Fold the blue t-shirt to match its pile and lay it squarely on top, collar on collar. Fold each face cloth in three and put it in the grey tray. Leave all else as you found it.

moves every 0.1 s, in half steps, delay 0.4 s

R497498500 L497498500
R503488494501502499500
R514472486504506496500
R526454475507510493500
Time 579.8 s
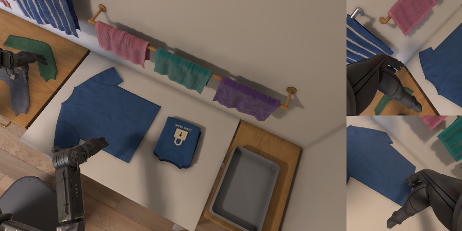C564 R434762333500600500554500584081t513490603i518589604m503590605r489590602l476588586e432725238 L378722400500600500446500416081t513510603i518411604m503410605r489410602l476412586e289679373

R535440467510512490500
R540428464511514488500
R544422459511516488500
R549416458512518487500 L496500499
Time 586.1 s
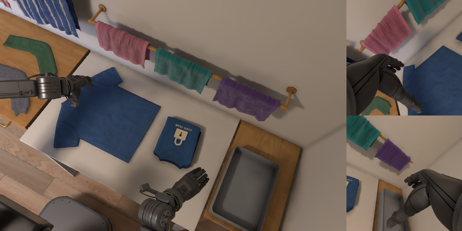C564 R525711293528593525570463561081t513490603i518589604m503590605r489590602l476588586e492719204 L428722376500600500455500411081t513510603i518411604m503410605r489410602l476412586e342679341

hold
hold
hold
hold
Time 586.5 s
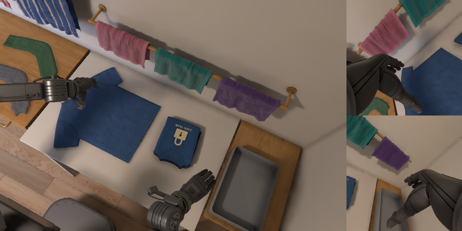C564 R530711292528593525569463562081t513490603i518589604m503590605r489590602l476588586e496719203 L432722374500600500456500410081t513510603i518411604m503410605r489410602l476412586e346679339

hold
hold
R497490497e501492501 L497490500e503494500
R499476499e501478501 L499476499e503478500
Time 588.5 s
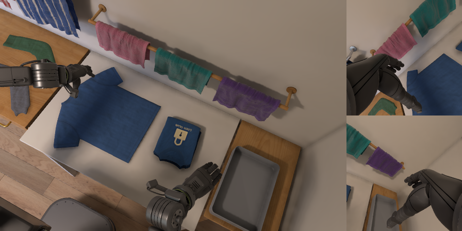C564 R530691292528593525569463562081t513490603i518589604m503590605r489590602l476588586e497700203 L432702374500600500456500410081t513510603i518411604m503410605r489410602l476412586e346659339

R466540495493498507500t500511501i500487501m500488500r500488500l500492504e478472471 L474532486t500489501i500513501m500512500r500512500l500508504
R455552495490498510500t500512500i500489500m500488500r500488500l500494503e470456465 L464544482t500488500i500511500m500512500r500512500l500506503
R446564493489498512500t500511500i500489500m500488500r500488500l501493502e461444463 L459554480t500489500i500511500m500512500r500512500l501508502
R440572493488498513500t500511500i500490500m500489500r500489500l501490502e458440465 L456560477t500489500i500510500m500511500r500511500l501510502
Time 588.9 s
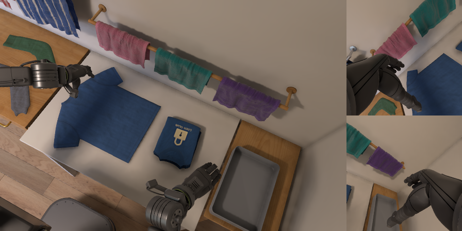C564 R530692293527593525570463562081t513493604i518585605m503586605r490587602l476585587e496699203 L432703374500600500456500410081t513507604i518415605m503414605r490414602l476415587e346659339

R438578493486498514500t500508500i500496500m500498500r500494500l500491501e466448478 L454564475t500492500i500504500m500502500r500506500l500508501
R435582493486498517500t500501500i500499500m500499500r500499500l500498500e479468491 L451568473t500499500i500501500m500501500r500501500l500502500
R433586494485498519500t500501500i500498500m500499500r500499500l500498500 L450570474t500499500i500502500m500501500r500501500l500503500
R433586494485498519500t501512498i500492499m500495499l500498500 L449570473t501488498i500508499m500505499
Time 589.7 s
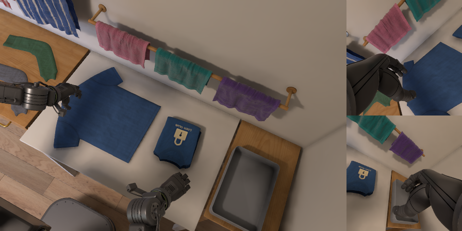C564 R513714291514598512572481567043t513512605i518567606m503568605r490567602l477570592e487686194 L419721367500600500456500410043t513488605i518433606m503432605r490433602l477431592e334660341

R449566495488498513500t500499500e517508519 L460554478e476532522
R455558495490498510500e510496521 L466548481t500501500
R465542496493500507500e506490517 L474534486
R479522496496500504500e503492511 L483518492
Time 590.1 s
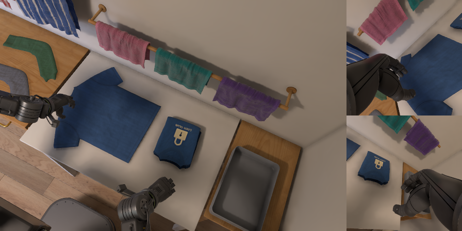C564 R500731289503600502573496569039t513514604i518565606m503565605r490566602l477568592e488687196 L410735363500600500456500410039t513486604i518435606m503434605r490434602l477433592e329663343

L493506496
hold
hold
hold
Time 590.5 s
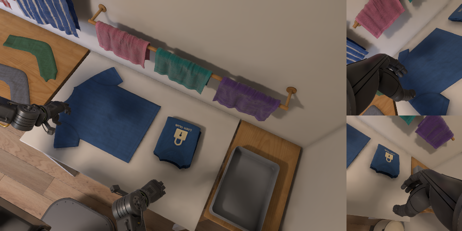C564 R493741289497600497572504569039t513514604i518565606m503565605r490566602l477568592e490687199 L405743360500600500456500410040t513487604i518435606m503434605r490434602l477433592e325667346

hold
L496498499
L494498500
hold
L496498499
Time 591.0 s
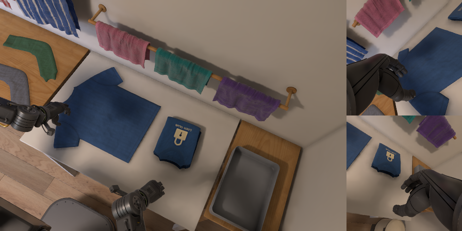C564 R492741289496600496572505569039t513514604i518565606m503565605r490566602l477568592e490687199 L405743359500600500456500410040t513487604i518435606m503434605r490434602l477433592e325668346

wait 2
R497500500
R499504501503502503500e506512500
R502516507506504506500e514534503
R503530517509504511500e524560507
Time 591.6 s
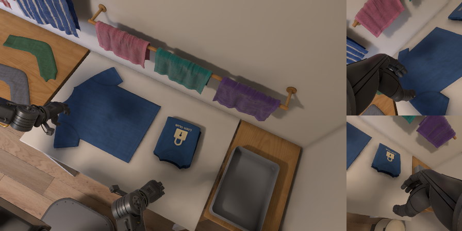C564 R492741289496600496572505569039t513514604i518565606m503565605r490566602l477568592e490687199 L404743360500600500456500410040t513487604i518435606m503434605r490434602l477433592e325668346

R501548531512504517500e534588516
R490562548513502518500e542606532
R473574568513498518500e546612558
R454578589510492515500e547614584
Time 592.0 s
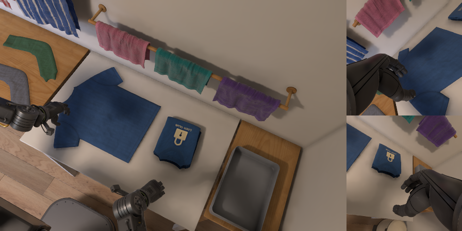C564 R493743290494600498573505568039t513514604i518565606m503565605r490566602l477568592e491688199 L404743360500600500456500410040t513487604i518435606m503434605r490434602l477433592e325668346

R433576605509484511500e543602611
R416570613506478503500e534586635
R403558615503470491500e526556652
R399544608501468482500e517528655
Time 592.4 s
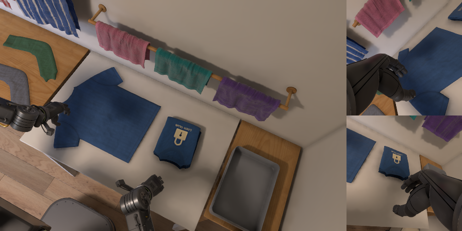C564 R490754299483598506572509568039t513514604i518565606m503565605r490566602l477568592e498705204 L404743359500600500456500410040t513487604i518435606m503434605r490434602l477433592e325668346

R406534595502468474500e505502651
R420524578502470472500e496484634
R439516561502474472500e490474612
R457508542502480474500e488474585
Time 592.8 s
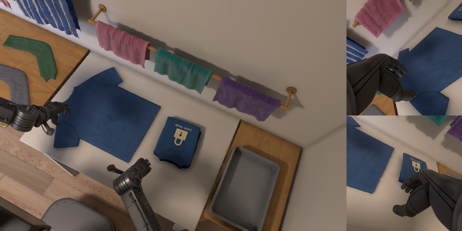C564 R476766318481598505562508578039t513514604i518565606m503565605r490566602l477568592e504721226 L404743360500600500456500410040t513487604i518435606m503434605r490434602l477433592e325667346

R474504525502486483500e488480555
R486500512501494490500e495488528
Re497498511
hold
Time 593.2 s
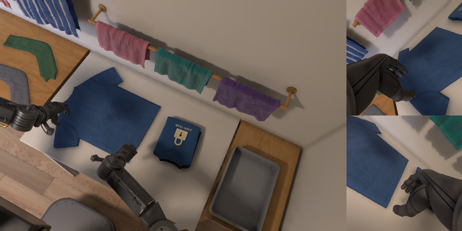C564 R464771332496600504548498588039t513514604i518565606m503565605r490566602l477568592e504720250 L404743360500600500456500410040t513487604i518435606m503434605r490434602l477433592e325667346

hold
hold
hold
hold
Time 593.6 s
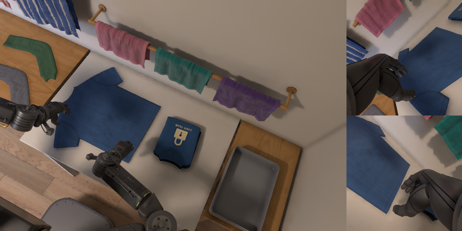C564 R462771334502600504544495589039t513514604i518565606m503565605r490566602l477568592e503717257 L404743360500600500456500410040t513487604i518435606m503434605r490434602l477433592e325668346

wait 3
R499506499 L491520495
R499516499 L483542492501500499500e495534523
R499526499 L474566489e491556536
R497530500500498500500 L469580486503500497500
R496534502 L466592484
R496536502 L463600481504500498500
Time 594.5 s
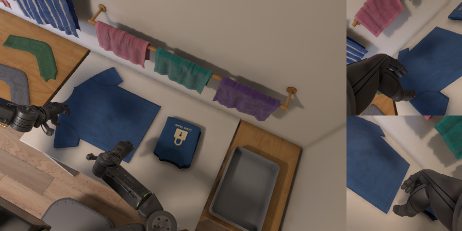C564 R462772334502600505544495589039t513514604i518565606m503565605r490566602l477568592e503717257 L404745359500600500456500410040t513487604i518435606m503434605r490434602l477433592e325668346

R496538499 L463602481504500498500e509568528
R497538500 L463604481e508570527
R497536500 L464600482503500497500e505570524
R497534500 L466592484
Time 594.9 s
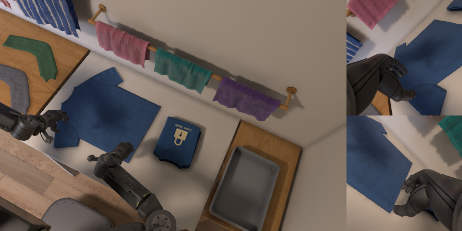C564 R462777335502600504544495590039t513514604i518565606m503565605r490566602l477568592e502720257 L399759357501600501456502410040t513487604i518434606m503434605r490434602l477433592e323677352

R497530497 L470580485e496576516
R497524497 L474566486503500500500e488574513
R499516499 L483542489e487556507
L491520495
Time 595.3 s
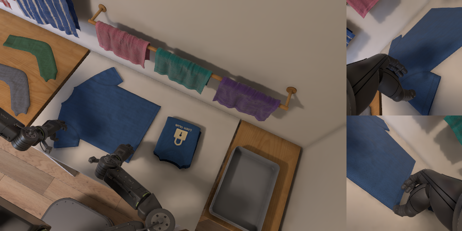C564 R461784335502600504544495590039t513514604i518565606m503565605r490566602l477568592e502723258 L393777355502600503456504410040t513487604i518434606m503434605r490434602l477433592e324690357

hold
L499500499
R499498499
hold
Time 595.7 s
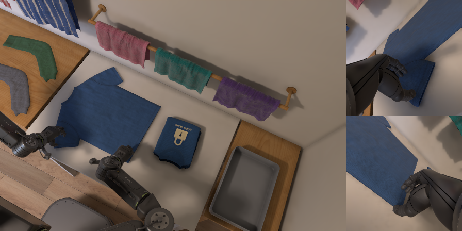C564 R461788335502600504544495590039t513514604i518565606m503565605r490566602l477568592e501725259 L389787353502600505456505410040t513487604i518434606m503434605r490434602l477433592e323702359

R499500499 L499500499
R499502499 L499502499
R499504499 L499506499
R499504499 L499506499
R499506499 L499506499
R499506499 L499506499
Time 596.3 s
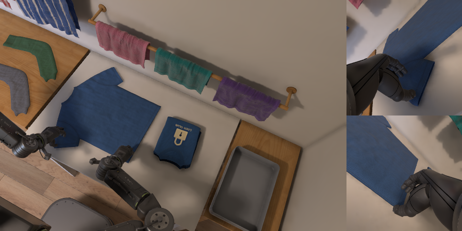C564 R461788335502600504544495590039t513514604i518565606m503565605r490566602l477568592e501726259 L389788353502600505456505410040t513487604i518434606m503434605r490434602l477433592e322703359

R499508499 L499508499
R499508499 L499508499
R500510497 L499510499
R500508497 L499510499
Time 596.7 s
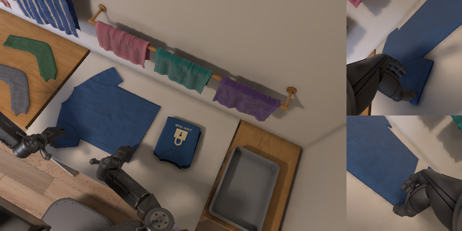C564 R461789335502600504544495590039t513514604i518565606m503565605r490566602l477568592e501726259 L389789353502600505456505410040t513487604i518434606m503434605r490434602l477433592e322704360

R499508499 L500510497
R499508499 L500508497
R499510499 L500508500
R499510499 L500508500500498500500e496514502
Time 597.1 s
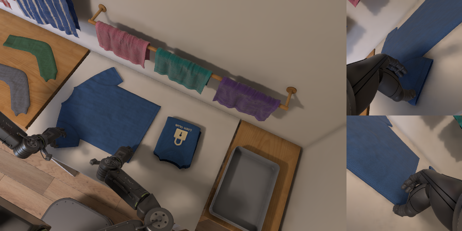C564 R461791335502600504544495590039t513514604i518565606m503565605r490566602l477568592e501727259 L389791353502600505456505410040t513487604i518434606m503434605r490434602l477433592e323705360

R499508499 L499510499e492524500
R499508499 L499510499e489524500
R499508499 L499508499
R499508499 L499508499
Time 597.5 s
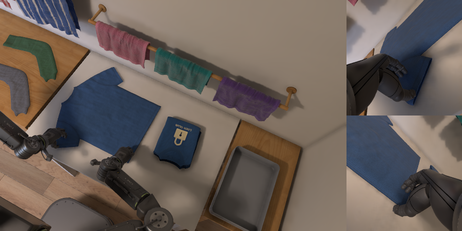C564 R461792335502600504544495590039t513514604i518565606m503565605r490566602l477568592e501728259 L389793353502600505456505410040t513487604i518434606m503434605r490434602l477433592e323707360

R499506499503500500500 L500506497
R499506499 L500506497
R499504499 L499506499
R499504499
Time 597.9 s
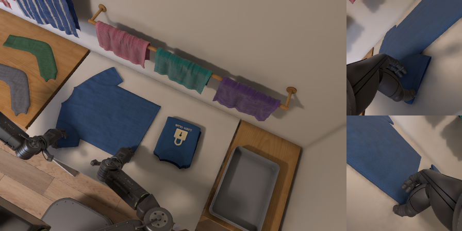C564 R461794335502600504544495590039t513514604i518565606m503565605r490566602l477568592e500729259 L389794353502600505456505410040t513487604i518434606m503434605r490434602l477433592e322710360

R499498499 L499498499
hold
hold
hold
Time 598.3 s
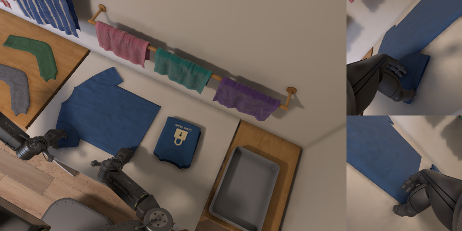C564 R461796335502600506544494590039t513514604i518565606m503565605r490566602l477568592e500730259 L389795352502600505456505410039t512486604i518434606m503434605r490434602l477433592e322711360

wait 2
L499500499
R499502499 L499502499
R499504499 L499504499
R499504499 L499504499
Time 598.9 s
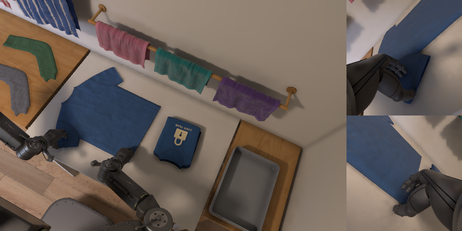C564 R461795335502600506544494590039t513514604i518566606m503565605r490566602l477568592e500730259 L389795352502600505456505410040t513487604i518434606m503434605r490434602l477433592e322711360

R499506499 L499506499t500501501
L500504500
hold
R500504500 Lt500502500
Ri500499499r500498500l500498500 Lt501500500i500501500r500502500l500502500
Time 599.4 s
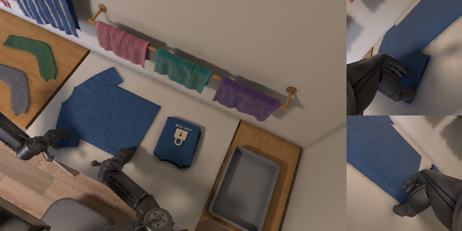C564 R461796335502600506544494590039t513514604i518566606m503565605r490566602l477568592e500730259 L389795352502600505456505410039t513486604i518434606m503434605r490434602l477433592e322711360

Rt500505500i500497500m500499500r500494500l500494500 Lt501495499i500503499m500501499r500506500l500506500
R500504500t501511498i500494499m500497499r500494500l500494500 L499504501t501488498i500506499m500503499
R501504501t502521496i500489499m500495499 L500504503501500499500t502480495i500510498m500505499
R502504504t502523495i500488498m500493499r500497500l500497500 L502504504t503473491i500514497m500508498r500502500l500502500
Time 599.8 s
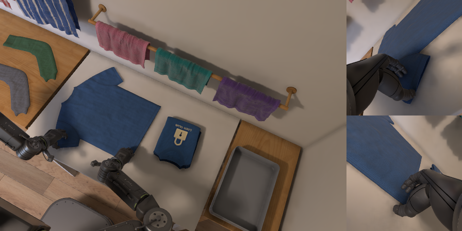C564 R461796335502600505544494590039t513514604i518565606m503565605r490566602l477568592e500730259 L389795352502600504456505410039t512486605i518435606m503434605r490434602l477433592e322711360

Rt501518494i500489497m500493499r500496500l500496500 L502502504t502478492i500513497m500508498r500503500l500503500
R500502500t500505499i500494499m500495500r500494500l500494500 Lt501490497m500506499r500505500l500504500
R500502500t499493503i500500501r500494500l500494500 L500500500t499501502i500503500m500503501r500506500l500505500
R501502501t499491504m500499501 L501502501t499503502r500505500l500505500
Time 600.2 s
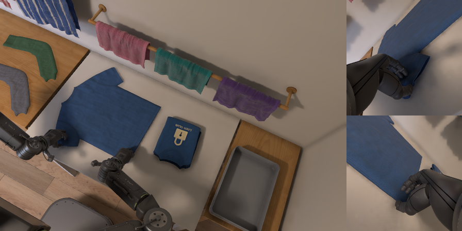C564 R461796335502600505544494590025t513523603i518560605m503563604r490560602l477562592e500730259 L389796353502600504456505410024t513476603i518441604m503437604r490440602l477438592e322712360

Rt499492503r500497500l500497500 L503506503t499506503i499501500m500500501r500502500l500502500
R503504503t500497502m500499501r500497500l500498500 L502506504t499510504i500498501m500499501r500499500l500499500
Rt500498501l500498500 Lt499513504i500495502m500498502r500497500l500497500
R503504503t500501500i500500501m500499500 L500504503t499509503i500496502m500499502r500499500l500499500
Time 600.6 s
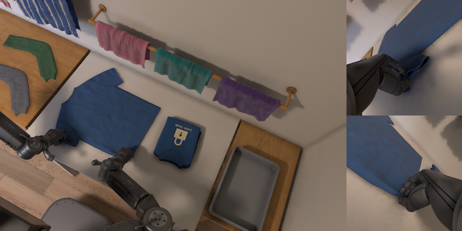C564 R461796336502600506544494590005t514536600i518551604m503556604r490554602l477556592e500730260 L389796353502600505457505410002t515461599i518448603m504445603r490445602l477443592e322712360

R502506504t500506499i500497500m500498500r500499500l500498500 L500506503t499504502m500498501r500503500l500504500
R503506506t500508498i500496499m500497500r500499500 L502506504t500496500i500502500m500499500r500504500
R502504504t501513495i500493498m500496499r500498500l500498500 Lt501487496i500506498m500502499r500504500
Rt501514494i499492497m500496499r500498500l500498500 L500506506t503479491i500511496m500506498
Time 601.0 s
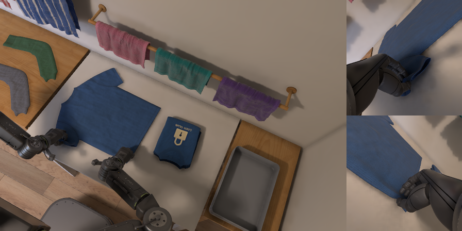C564 R461796336502600506544494590011t513529603i518551604m504554604r490550602l477552592e500730260 L390796354503600505456506410009t513469602i518448604m504446604r490445602l477443592e322712360

R501504501t501512495i499493498m500496499r500498500 Lt503479489i500512495m500507498r500502500l500502500
R501504501t502515493i499491497m500496499 L500504503
R503504503t503520490i500488496m500496499r500499500l500499500 L500504503t503481490i499512496m500504499r500501500
R503504503t503521489i500487495m500495499r500498500l500498500 L502504504t503480489i499513495m500504499r500502500l500501500
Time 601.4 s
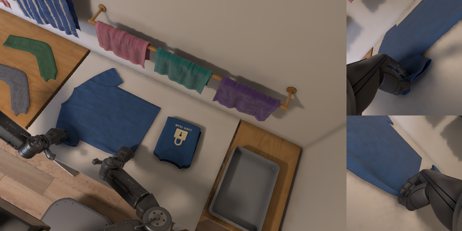C564 R462796337502600506544494590002t514535602i518548604m504551604r490549602l477550592e500730260 L390796355503600505457506410005t513465602i517449604m504446604r490449602l477447592e322712360

R503504503t503523488i500486494m500495498 L502504504i499514495m500504499l500501500
R502504504i499485494m500495498r500498500l501498500 L502504504t503480489m500505499r500502500l500502500
R502504504t503524487m501494498 L502504504t503479489i498515495
R502504504 Lt503479488m501505498r500501500
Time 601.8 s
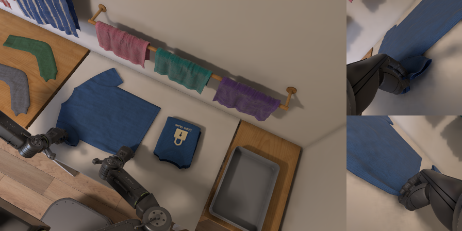C564 R462796338502600506544494590000t513535602i517548604m503548603r490547602l476549592e500730260 L390796355503600505457506410000t514462601i518450604m503451603r490451602l476449592e322712360

R503504503i498484494r500499500l500499500 L500506503t503478488i498516494r500501500l501502500
Rm500494497r500499500l500499500 Lm501505498r500502500
Rt503525486i499484493r500498500l500498500
Ri501483493m500494497 L499504501
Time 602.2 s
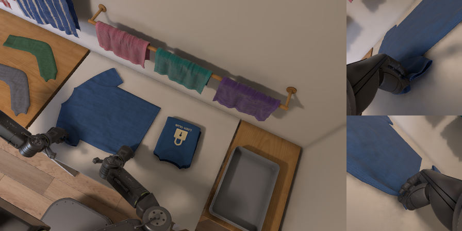C564 R462796338502600506544494590000t514535602i518548604m504547604r490545602l477546592e499730261 L391796356503600505456506410000t514461601i518450605m503452604r490453602l476451592e322712360

Li498517493
Lm500506497
Rm500493497
Rt504524487i495487494
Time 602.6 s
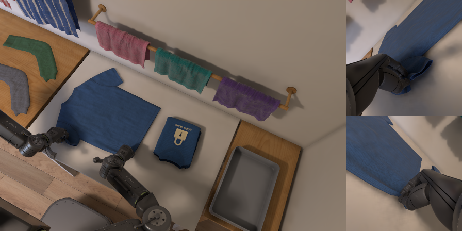C564 R462796339502600506544494590000t512535602i514548605m504546604r490543602l477545592e499730261 L391796356503600505456506410000t514461602i518450605m504452604r490455602l477453592e322712360

hold
Rr500499500l500499500
Rt504524487i493489495m501492497
hold
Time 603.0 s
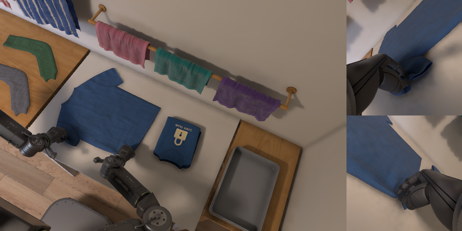C564 R463796339502600506544494590000t513537602i523544604m503547604r490542602l477544592e500730261 L391796356503600505456506410000t512461602i516449605m503452604r490455602l477453592e322712360

Ri494488494
Ri496485493r500499500l500499500
Rt504524486m500491496
hold
Ri500483492
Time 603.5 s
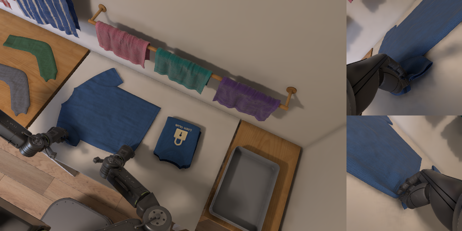C564 R462796339502600506544494590000t512539602i521545605m504547604r490542602l477543592e499730261 L391796356503600505456506410000t512461602i516449605m503452604r490455602l477453592e322712360

hold
hold
hold
R500498500494502500500 L499488501497500503500
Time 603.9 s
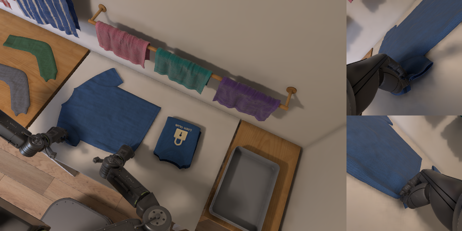C564 R462796339502600506544494590000t509539602i516546605m503548605r490541602l477542592e499730261 L391796356503600505456506410000t512461602i516449605m503452604r490455602l477453592e322712360

R501492501490502502500 L500472506493502504500
R503484503489502503500 L504456510493500504500
R502478504492500503500 L506450511493500504500t504478487l500501500
R503474506493500504500 L507448515493500504500e480476495
R503476508493500504500 L509452520493500504500
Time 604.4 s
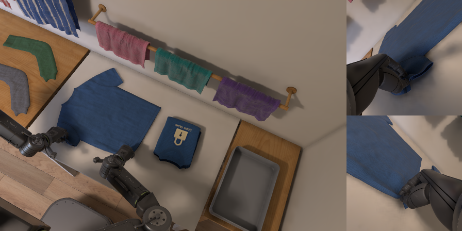C564 R463796339502600505544494590000t509539602i516546605m503548605r490541602l477542592e499730261 L391796356502600505456505410000t512461602i516449605m503452604r490455602l477453592e322711360

R506478511493500504500 L513454527492500503500
R506480514493500504500 L515456531492500503500
R509480514493500504500 L518458536492500503500
R507480515492500503500 L519462538493500504500
